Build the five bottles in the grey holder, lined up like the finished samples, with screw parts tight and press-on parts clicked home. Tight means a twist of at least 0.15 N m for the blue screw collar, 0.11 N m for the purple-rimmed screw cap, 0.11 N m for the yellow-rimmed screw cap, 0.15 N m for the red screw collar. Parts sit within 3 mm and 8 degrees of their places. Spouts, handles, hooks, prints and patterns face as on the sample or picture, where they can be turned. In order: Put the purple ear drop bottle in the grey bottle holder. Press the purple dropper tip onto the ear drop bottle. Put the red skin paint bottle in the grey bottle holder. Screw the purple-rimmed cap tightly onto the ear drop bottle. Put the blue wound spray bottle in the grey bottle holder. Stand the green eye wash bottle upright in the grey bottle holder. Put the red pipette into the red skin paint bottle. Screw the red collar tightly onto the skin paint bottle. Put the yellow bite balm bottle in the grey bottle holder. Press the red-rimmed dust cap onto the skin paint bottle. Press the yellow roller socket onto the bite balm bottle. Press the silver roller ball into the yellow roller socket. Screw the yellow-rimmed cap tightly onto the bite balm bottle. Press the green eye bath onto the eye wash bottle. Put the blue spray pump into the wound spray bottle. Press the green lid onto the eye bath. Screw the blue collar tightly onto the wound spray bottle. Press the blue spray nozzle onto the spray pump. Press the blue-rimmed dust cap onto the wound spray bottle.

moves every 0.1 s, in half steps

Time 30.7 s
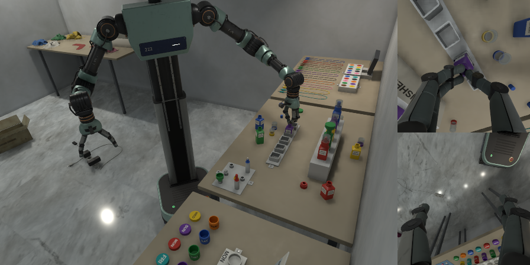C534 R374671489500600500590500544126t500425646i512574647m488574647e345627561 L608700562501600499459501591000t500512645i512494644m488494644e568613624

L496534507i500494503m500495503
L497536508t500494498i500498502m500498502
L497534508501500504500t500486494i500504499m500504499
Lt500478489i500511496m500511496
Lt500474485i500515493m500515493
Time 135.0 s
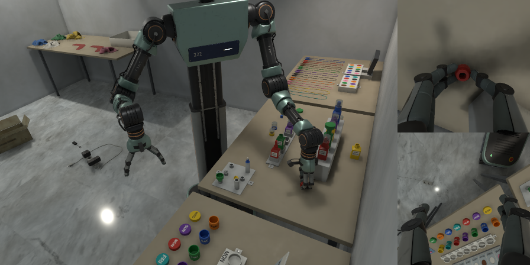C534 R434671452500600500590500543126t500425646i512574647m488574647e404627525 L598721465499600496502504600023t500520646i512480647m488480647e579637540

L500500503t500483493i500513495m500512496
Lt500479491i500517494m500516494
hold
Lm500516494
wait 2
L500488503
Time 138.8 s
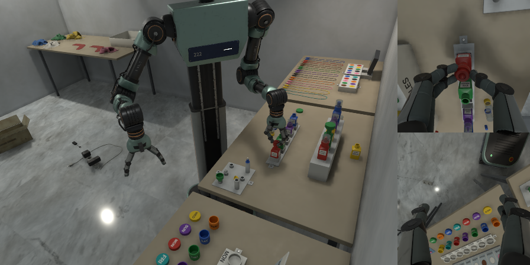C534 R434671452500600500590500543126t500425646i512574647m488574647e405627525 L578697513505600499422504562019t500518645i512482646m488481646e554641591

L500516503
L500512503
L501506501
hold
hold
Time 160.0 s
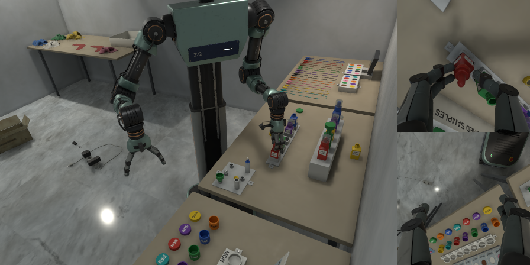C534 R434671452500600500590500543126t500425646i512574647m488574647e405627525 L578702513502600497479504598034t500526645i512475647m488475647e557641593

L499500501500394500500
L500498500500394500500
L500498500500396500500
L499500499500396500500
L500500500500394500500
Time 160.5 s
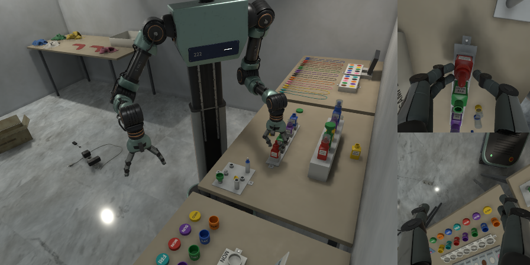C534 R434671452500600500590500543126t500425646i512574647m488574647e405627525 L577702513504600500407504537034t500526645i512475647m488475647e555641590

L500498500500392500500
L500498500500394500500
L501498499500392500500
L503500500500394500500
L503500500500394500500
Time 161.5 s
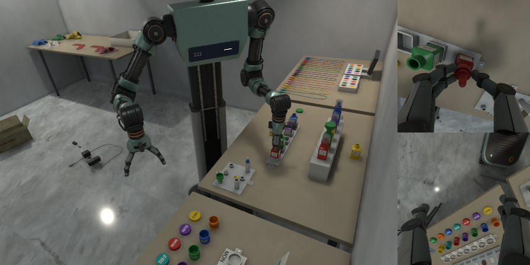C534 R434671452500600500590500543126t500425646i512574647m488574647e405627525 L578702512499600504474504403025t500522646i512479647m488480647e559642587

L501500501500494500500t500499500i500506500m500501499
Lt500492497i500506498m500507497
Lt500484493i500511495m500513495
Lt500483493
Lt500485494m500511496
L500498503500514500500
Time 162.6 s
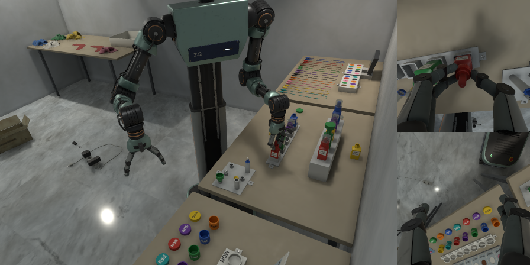C534 R434671452500600500590500543126t500425646i512574647m488574647e405627525 L577702512502600504423504437021t500520645i512481646m488482646e556642587

L499498504499606501500i500513496m500513496
L501498504499606501500t500483493
L501500504500604500500i500514495m500513495
L500500506500602500500t500482493i500515495m500514495
L501500504499606501500t500482492i500515494
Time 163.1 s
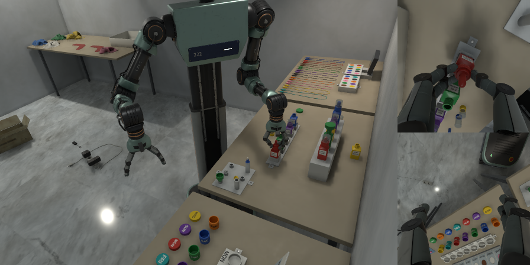C534 R434671452500600500590500543126t500425646i512574647m488574647e405627525 L577702513504600501402504518020t500519645i512481646m488483646e554641589

L501498504499606501500t500481492m500515494
L501498504500604500500i500516494
L504500504500604500500
L504500504500602500500
L503500503500606500500
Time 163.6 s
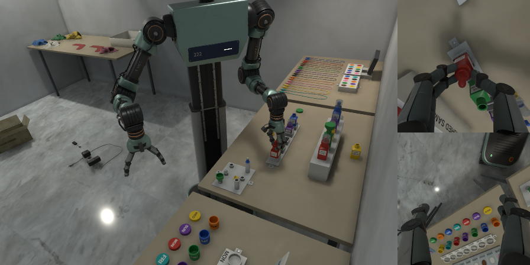C534 R434671452500600500590500543126t500425646i512574647m488574647e405627525 L578702513503600497467504594020t500519645i512481646m488483646e556641592

L503498503500606500500
L504498501499604501500
L504498501499606501500
L503500500500606500500
L503500500500606500500
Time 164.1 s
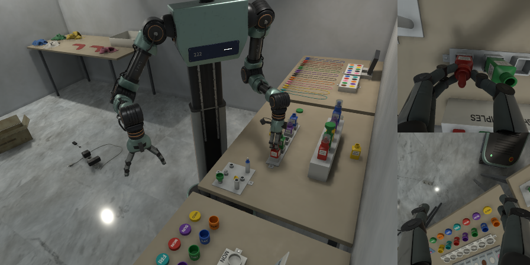C534 R434671452500600500590500543126t500425646i512574647m488574647e405627525 L578702513499600496560504580020t500519645i512481646m488483646e561641593

L503500500500604500500
L503498500500606500500
L503498500500602500500
L500498500500594500500
L500498500500578500500
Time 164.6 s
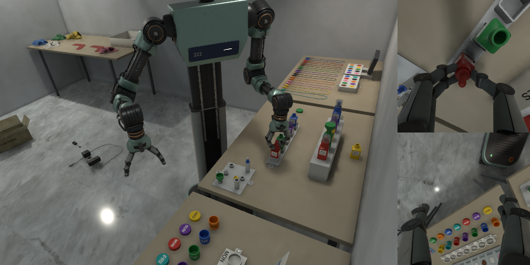C534 R434671452500600500590500543126t500425646i512574647m488574647e405627525 L579703512496600498600504507019t500519645i512481646m488484646e563642591

L501500501500554500500
Lt500481492m500513496
L501498504500508500500
hold
hold
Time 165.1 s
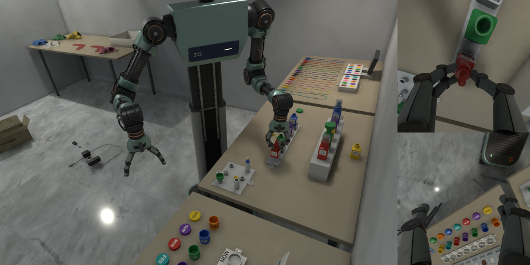C534 R434671452500600500590500543126t500425646i512574647m488574647e405627525 L579703512496600500597504475019t500519645i512480646m488485646e563642590

Lt500490496i500509497m500506498
L499500504t500499500i500501500m500501500
Lt500501500i500499500m500498500
L499498504t500503500i500498500m500497500
Lt500503500i500497500m500495500
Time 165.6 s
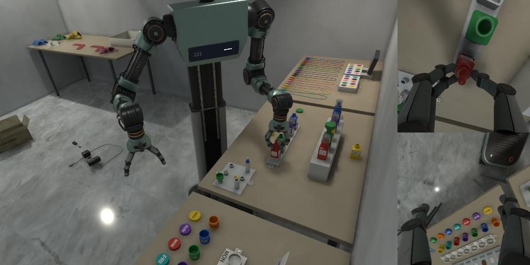C534 R434671452500600500590500543126t500425646i512574647m488574647e405627525 L578702513496600500597504475024t500522645i512478647m488483646e563642590

Lt500506500i500494500m500491500
L501500501t500506500i500496500
Lt500504500m500494500
hold
hold
hold
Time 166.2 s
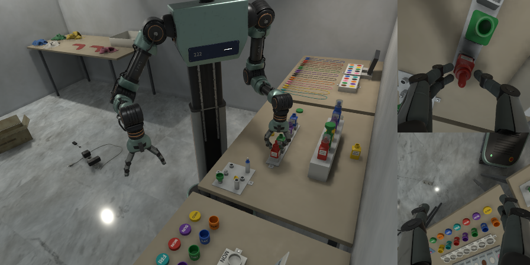C534 R434671452500600500590500543126t500425646i512574647m488574647e405627525 L578703512496600500597504475037t500528645i512474647m488474646e563642590

L501486501
L501470501500498500500t500504500i500495499m500495500
L506444503500494500500t500507500i500492499m500492500
L514424506500486500500t500507500i500493500
L531422509500476500500
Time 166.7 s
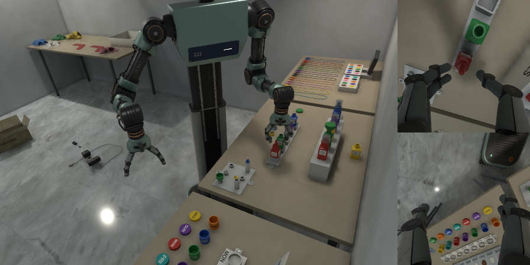C534 R434671452500600500590500543126t500425646i512574647m488574647e405627525 L580692513496600500598504480048t500533645i512468646m488468646e566642590

L549428510501468499500
L565436509501464499500
L571446506501462499500
L574456503501462501500
L575460499501462501500
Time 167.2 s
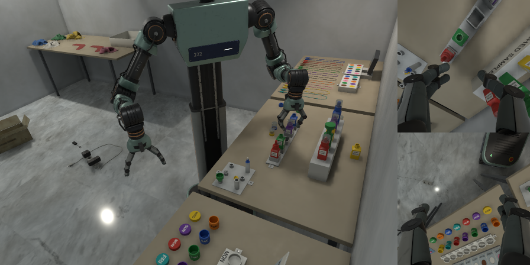C534 R434671452500600500590500543126t500425646i512574647m488574647e405627525 L596676514497600499599503512052t500535645i512466647m488466646e599634592

L579462497501462499500
L581464496501462499500
L582468495500462500500
L585470492500462500500
L585476492501464499500
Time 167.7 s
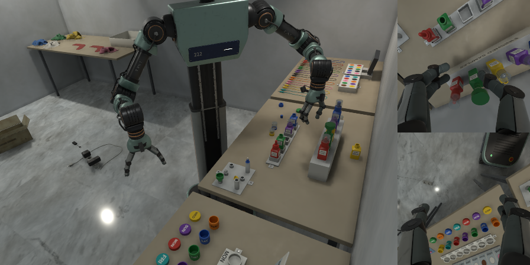C534 R434670452500600500590500543126t500425646i512574647m488574647e405627525 L618667512498600500589502546052t500535645i512466647m488466646e631607591

L586480490501464499500
L589486490500462497500
L589492490500462497500
L592502490499464499500
L596514489499464499500
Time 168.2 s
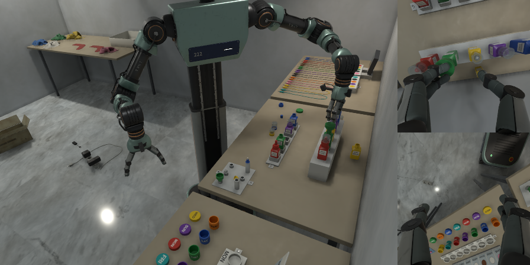C534 R434671452500600500590500543126t500425646i512574647m488574647e405627525 L643664509499600500567501574052t500535645i512466647m488466646e639593588

L593534492500466497500
L588552495500468497500
L576568497500474497500
L565578500500480497500
L552586502500486497500
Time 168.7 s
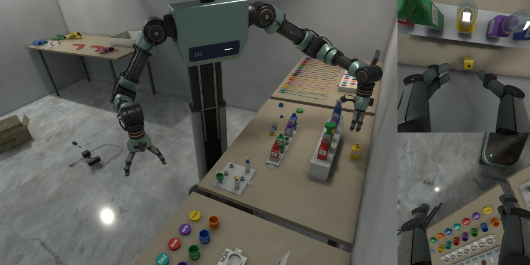C534 R434670452500600500590500543126t500425646i512574647m488574647e405627525 L666679507500600500545500589052t500535645i512466647m488466646e632609579

L542590503500490497500
L528578506
L517564506
L508542503500504500500
L503524503500506500500
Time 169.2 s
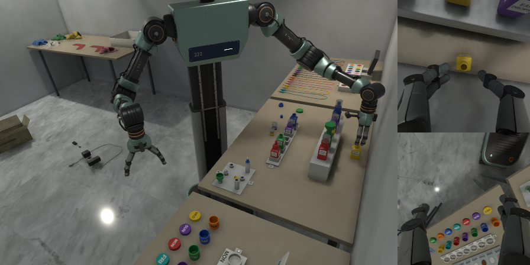C534 R434670452500600500590500543126t500425646i512574647m488574647e405627525 L673698508499600500541500591052t500535645i512466647m488466646e625618568

L500510503
hold
hold
hold
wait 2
L499506501
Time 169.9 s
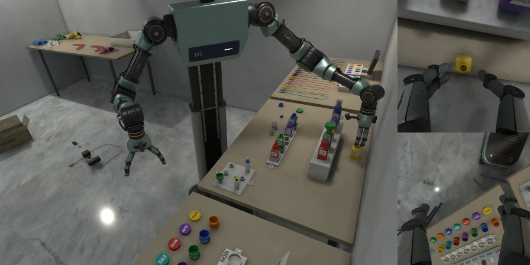C534 R434670452500600500590500543126t500425646i512574647m488574647e405627525 L674700508500600500543500590052t500535645i512466647m488466646e625618567

L499514501
L499530501
L499542501
L497546500
L499538501t500496500i500504500m500504500
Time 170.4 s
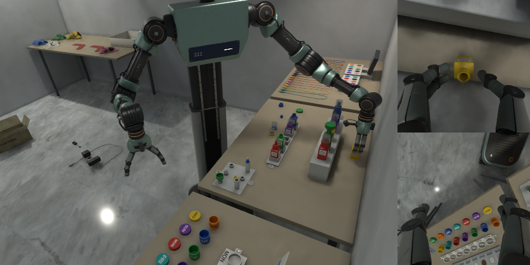C534 R434670452500600500590500543126t500425646i512574647m488574647e405627525 L673710508500600500543500590052t500535645i512466647m488466646e622621561

L499526501t500488500i500512500m500512500
L499514501i500512500
L499504501t500498500i500502500m500501500
L499500504t500492498i500506498m500506499
Lt500484494i500512496m500512496
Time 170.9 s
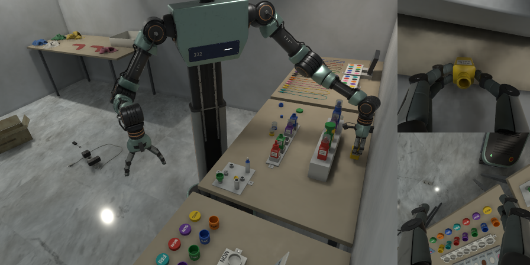C534 R434670452500600500590500543126t500425646i512574647m488574647e405627525 L673713508500600500543500590034t500526645i512475646m488474646e621621558

Lt500479492i500517495m500516495
hold
Lt500480493i500517495m500516495
hold
L499498501
L499496501
L497486500
L496470499500498500500
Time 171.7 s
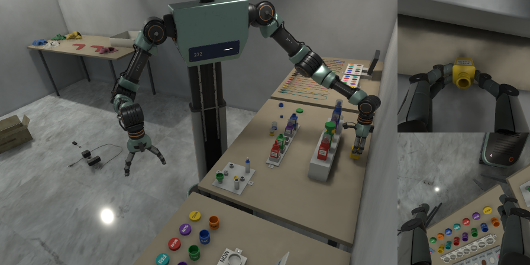C534 R434671452500600500590500543126t500425646i512574647m488574647e405627525 L673711508500600500543500590032t500525644i512475646m488475646e621621559

L487446490500492500500
L477424480500488500500
L468410476500486500500
L462404473500486500500
L459402476500484500500
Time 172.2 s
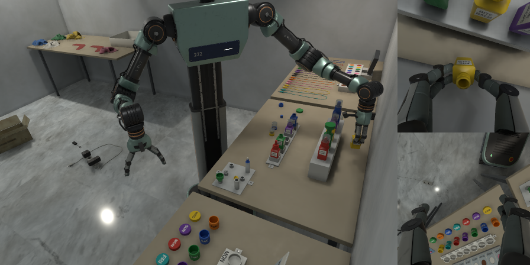C534 R434670452500600500590500543126t500425646i512574647m488574647e405627525 L666690502501600500532500595032t500525644i512475646m488475646e624619568

L456402479500482500500
L452400480499480501500
L449402486499478501500
L445404493501474501500
L438412500501472501500
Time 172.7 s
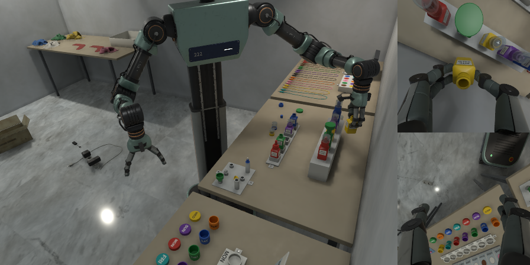C534 R434670452500600500590500543126t500425646i512574647m488574647e405627525 L654667498501600500514500599032t500525644i512475646m488475646e630612574

L432420508499468501500
L425434521499464501500
L422456532500462503500
L419478541501462501500
L419506549501462501500
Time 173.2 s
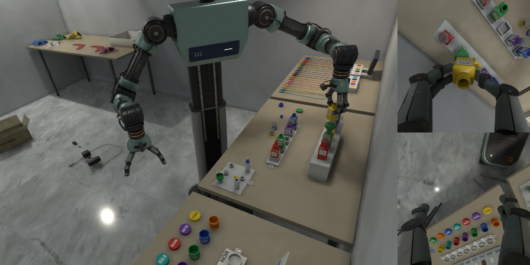C534 R434670452500600500590500543126t500425646i512574647m488574647e405627525 L632652504501600500479500598032t500525644i512475646m488475646e637600582

L419528555499462501500
L422544561499464501500
L428554561500466503500
L433562561500468503500
L439566561500470500500
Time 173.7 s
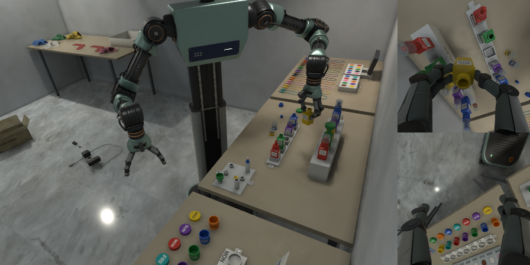C534 R434670452500600500590500543126t500425646i512574647m488574647e405627525 L612667520500600500450500587032t500525644i512475646m488475646e637594593

L443570565500472500500
L449568565500472500500
L456572569500472500500
L463574571500470500500
L473574566500470500500
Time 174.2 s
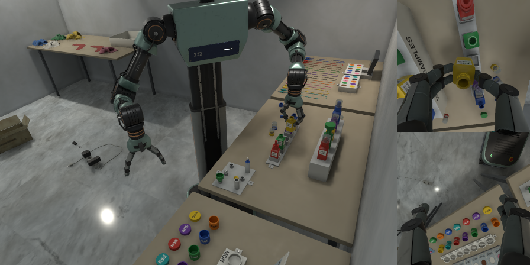C534 R434670452500600500590500543126t500425646i512574647m488574647e405627525 L600686538500600500429500570032t500525644i512475646m488475646e619609611

L480574559500468500500
L490568544500472500500
L496554527500478500500
L499538513500484500500
L499524504500490500500
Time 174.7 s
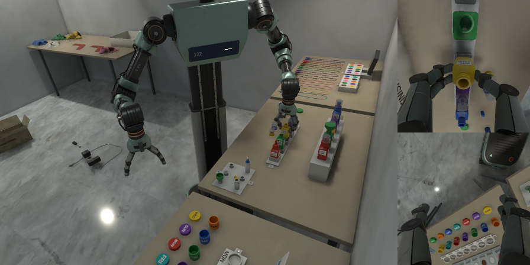C534 R434670452500600500590500543126t500425646i512574647m488574647e405627525 L598701546500600501415500553032t500525644i512475646m488475646e603615620

L500510500
hold
hold
L501504504499498501500
L501510504
L501516504497500500500
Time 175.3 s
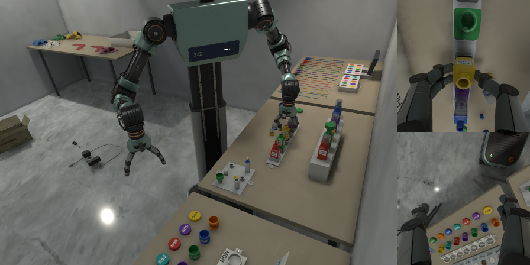C534 R434670452500600500590500543126t500425646i512574647m488574647e405627525 L598703546500600500414500552032t500525644i512475646m488475646e601616620

L500520500497500500500
L499524501
L499528501
L500524503
L501516501
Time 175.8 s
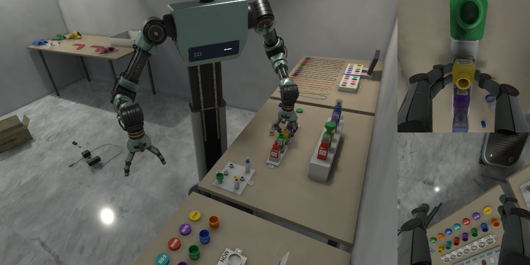C534 R434671452500600500590500543126t500425646i512574647m488574647e405627525 L598710546500600499414500552032t500525644i512475646m488475646e596620620

L501508501
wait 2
Lt500490497i500509498m500508498
Lt500501500i500501500m500501500
Lt500501500i500499500m500499500
Lt500502500i500497500m500497500
Lt500503500i500496500m500496500
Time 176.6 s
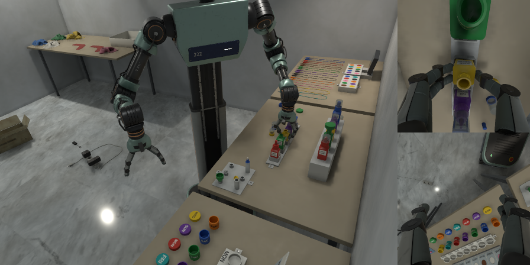C534 R434671452500600500590500543126t500425646i512574647m488574647e405627525 L599711546500600499414500552036t500527645i512474646m488474646e595621619

Lt500505500i500494500m500494500
L500498500t500505500
hold
hold
Lt500501501m500499501
Lt500501501
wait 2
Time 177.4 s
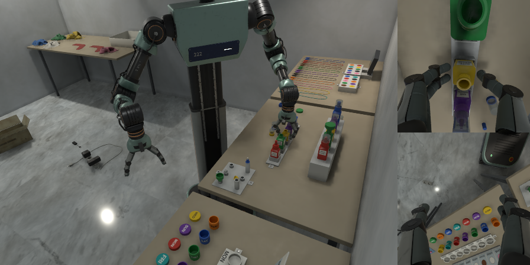C534 R434670452500600500590500543126t500425646i512574647m488574647e405627525 L599711546500600499414500552049t500533645i512468646m488467647e595621619

L500488503
L500474503
L501454501
L501436501t500497500i500503500m500504500
L501422501t500494499i500504500m500505499
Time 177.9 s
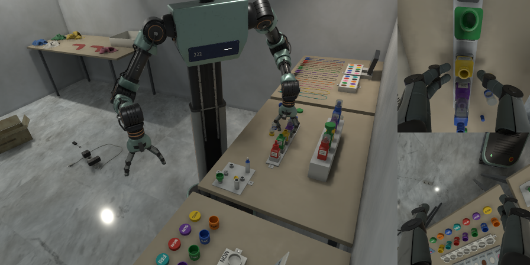C534 R434671452500600500590500543126t500425646i512574647m488574647e405627525 L599702546500600499414500552048t500533646i512468646m488468647e604615621

L501420501t500497500i500503500m500503500
L500428500t500492498i500505499m500506498
L499442501t500501500i500500501m500501500
L499462501i500499500m500499500
L499476501
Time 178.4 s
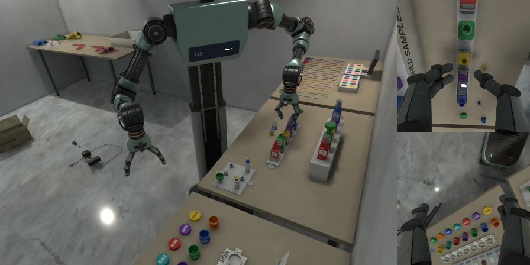C534 R434670452500600500590500543126t500425646i512574647m488574647e405627525 L599685546500600499414500552039t500529645i512472647m488472646e629593612

L499488501
hold
hold
hold
B499501500
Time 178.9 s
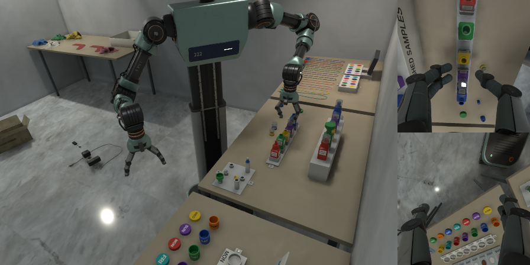C534 R434670452500600500590500543126t500425646i512574647m488574647e405627525 L599684546500600499414500552042t500530645i512471646m488471646e632590609

B491504500
B478510501
B463516502
B454520502
B454520501
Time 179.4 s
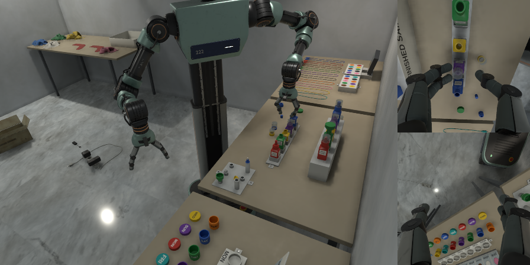C534 R436671462500600501590500544126t500425646i512574647m488574647e407627539 L600684556500600500414500551042t500530645i512471646m488471646e634589624

B461517501
B475511501
hold
hold
hold
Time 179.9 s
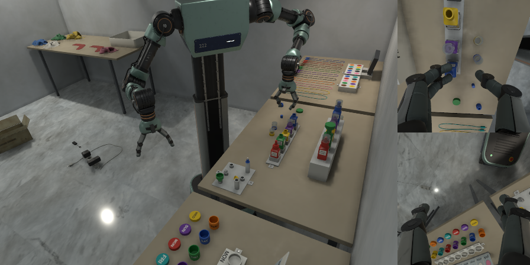C534 R440670479500600499590500544126t500425646i512574647m488574647e411627551 L604684574499600498414500551042t500530645i512471646m488471646e636590637

hold
hold
hold
hold
hold
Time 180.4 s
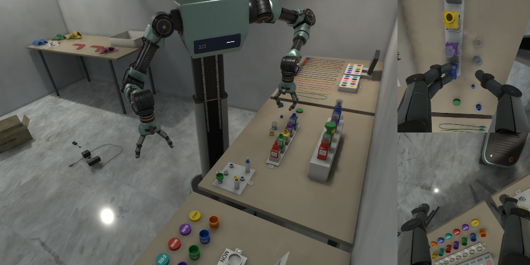C534 R439670479500600499590500544126t500425646i512574647m488574647e410627551 L604684574500600499414500551042t500530645i512471646m488471646e636589637

hold
hold
L504494490
L513488479
L528480460
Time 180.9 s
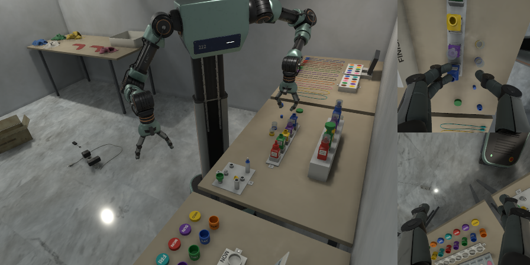C534 R439671478500600500590500544126t500425646i512574647m488574647e410627551 L604683571500600499414500551042t500530645i512471646m488471646e637589635

L543474441
L557470427500502500500
L567468422
L572470428499502499500
L578472431497502497500
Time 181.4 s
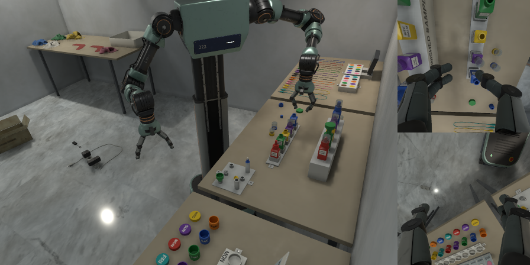C534 R440671478500600500590500544126t500425646i512574647m488574647e410627551 L621675552500600499415500552042t500530645i512471646m488471646e643589624

L584476437499504499500
L589480442499504499500
L595484448497504497500
L595488456499504496500
L599490466499504496500
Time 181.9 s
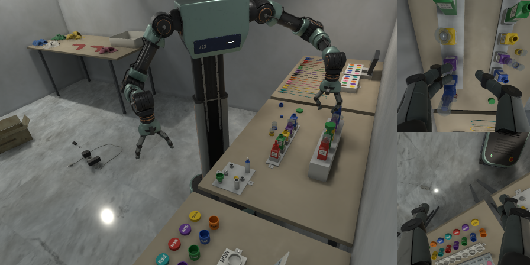C534 R440670478500600500590500544126t500425646i512574647m488574647e410627551 L645671537501600498417502555042t500530645i512471646m488471646e640600616

L606494473499504496500
L608502486499506496500
L605510497499506496500
L603518516499506496500
L599526531499506496500
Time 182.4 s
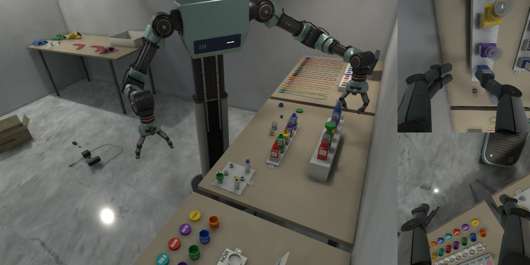C534 R440670478500600500590500544126t500425646i512574647m488574647e410627551 L674672534502600497419503559042t500530645i512471646m488471646e640604607

L586536550499508496500
L573544565499508496500
L555550578499506496500
L539554585499504496500
L524556592499504496500
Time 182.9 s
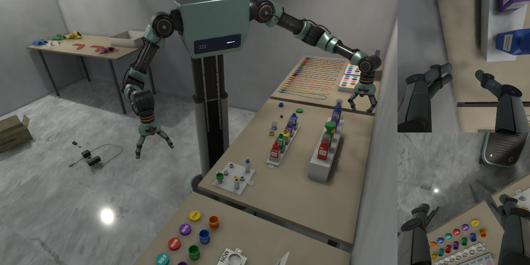C534 R440670478500600500590500544126t500425646i512574647m488574647e410627551 L691683549504600496423506563042t500530645i512471646m488471646e640602611

L511556593499504499500
L501556592499504499500
L494556590
L488554590500502497500
L484550586
